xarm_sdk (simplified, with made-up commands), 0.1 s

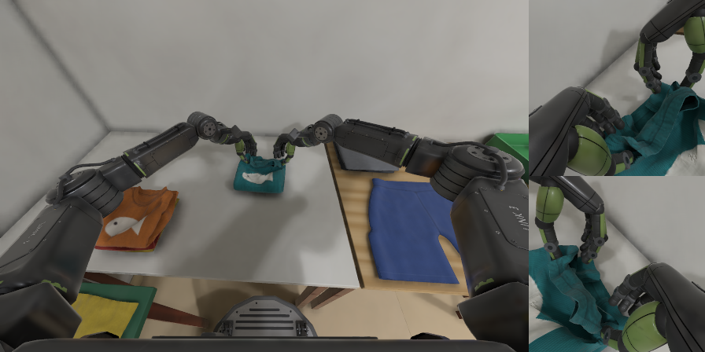R 603 -58 829, -9 27 -96, 87 49 6, 26, tips 15 26 124, 21 68 126, 4 68 125, -12 67 121, -28 70 110. L 611 56 831, -10 -28 -96, -87 49 -5, 27, tips 15 -26 125, 21 -68 125, 4 -68 126, -13 -67 122, -27 -70 109. Base. Camera 102 0 1298, 66 0 -75, 0 -100 0
right.set_servo_cartesian([602.8, -58.5, 828.6, 176.5, -16.2, 120.2])
right.set_gripper_position(234)
right.move_thumb(15.4, 26.3, 124.0)
right.move_index(21.1, 67.8, 125.6)
right.move_middle(3.6, 67.7, 125.3)
right.move_ring(-12.3, 67.5, 121.4)
right.move_little(-27.5, 69.7, 109.6)
left.set_servo_cartesian([611.0, 56.2, 831.3, -176.7, -16.7, -120.7])
left.set_gripper_position(243)
left.move_thumb(14.8, -25.6, 124.6)
left.move_index(21.0, -68.4, 125.2)
left.move_middle(4.1, -67.8, 125.6)
left.move_ring(-12.9, -67.5, 121.5)
left.move_little(-27.5, -69.5, 109.1)
base.move(0.0, 0.0, 0.0)

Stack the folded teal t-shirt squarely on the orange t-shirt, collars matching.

right.set_servo_cartesian([606.9, -57.1, 828.6, 175.3, -17.3, 119.6])
right.set_gripper_position(233)
right.move_index(21.3, 68.1, 125.4)
right.move_middle(3.6, 68.1, 124.8)
right.move_ring(-12.3, 67.6, 121.3)
right.move_little(-27.5, 70.1, 109.6)
left.set_servo_cartesian([615.3, 55.7, 831.3, -175.1, -17.5, -119.6])
left.set_gripper_position(233)
left.move_thumb(14.8, -26.3, 124.9)
left.move_index(21.2, -67.4, 125.1)
left.move_middle(4.0, -67.3, 125.6)
left.move_ring(-12.7, -67.0, 121.1)
left.move_little(-28.0, -69.6, 109.4)
